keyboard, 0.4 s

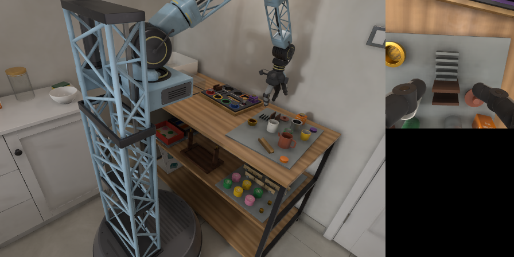R 472 587 1211, 0 100 1, 69 -1 72, 63, tips 0 -45 176, 30 124 157, 0 42 178, -30 125 157. Base. Camera 1499, 3 55 83, 100 -5 0

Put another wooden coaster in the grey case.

> d18 f28 s22 q1
